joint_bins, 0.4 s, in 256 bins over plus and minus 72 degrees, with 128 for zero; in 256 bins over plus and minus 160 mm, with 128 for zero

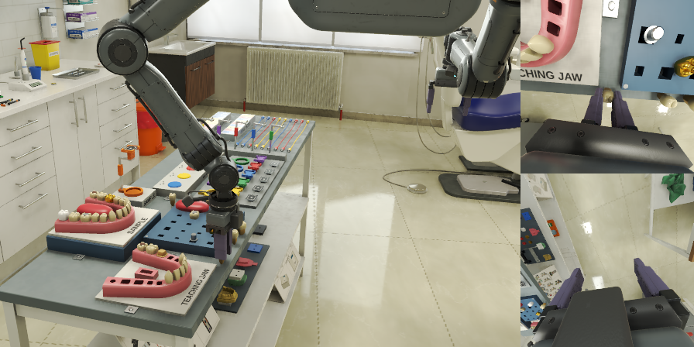R joints 32 -2 -3 69 2 -101 2, 605 -213 305, 0 0 -100, 0 -100 0, 94. L joints -31 51 -44 97 -8 -39 -28, 53 320 31, 0 0 -100, 99 -11 0, 20. Torso joints 786. Base. Camera -1032 -28 690, 91 22 -37, 24 -97 3

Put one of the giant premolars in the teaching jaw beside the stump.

128 128 128 128 128 128 128 255 125 133 129 134 128 127 131 44 128 128 128 128
